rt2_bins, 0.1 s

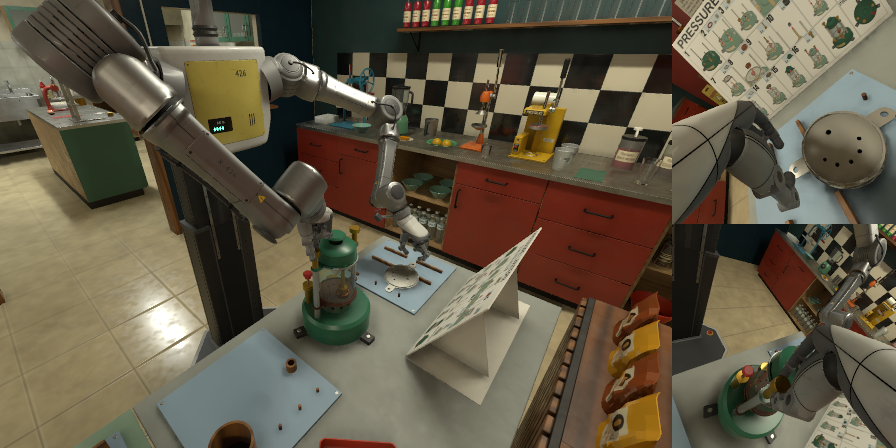R 522 -74 282, 1 1 -100, -50 87 1, 11, tips 16 32 134, 17 69 135, 7 49 68, -11 47 60. L 569 350 66, -1 10 -99, -100 -1 1, 21, tips 15 -25 122, 17 -77 124, 7 -47 81, -11 -43 72. Base. Camera 980 -506 700, -59 65 -48, 74 67 0

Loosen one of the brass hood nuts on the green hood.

0 128 128 128 128 128 169 255 128 128 128 128 128 128 128 128 128 128 128 128 128 128 128 128 128 128 203 128 128 128 128 128 128 128 128 128 128 128 128 128 128 128
